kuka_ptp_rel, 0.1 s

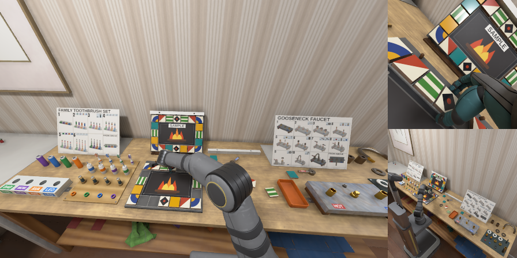R joints -29 37 18 85 -56 43 79, 515 321 23, 2 0 -100, 100 -2 2, 53, tips 13 7 105, 18 72 105, 3 72 105. Torso joints 364. Base. Camera 28 165 615, 83 5 -55, 7 -100 0

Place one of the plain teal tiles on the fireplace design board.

PTP_REL {A1 0.78, A2 -1.37, A3 0.77, A4 -0.28, A5 1.40, A6 1.10, A7 -1.93}
GRIP(53.2)
